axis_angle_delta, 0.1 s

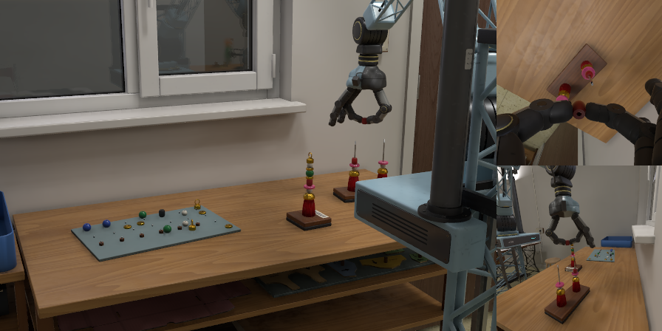R 742 -176 246, 0 1 -100, 85 53 1, 12, tips 0 -19 157, 30 94 176, 0 16 159, -30 95 176. Base. Camera -875 940 629, 88 -39 -26, -41 -91 0

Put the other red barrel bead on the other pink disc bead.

position: 0.3 -5.0 -0.4; rotation: -0.18 0.08 0.98 2.5; gripper: 0.0; thumb: 0.0 0.5 -0.2; index: 0.0 0.0 0.0; middle: 0.0 -0.7 -0.3; ring: 0.0 0.0 0.0
base: 0.0 0.0 0.0
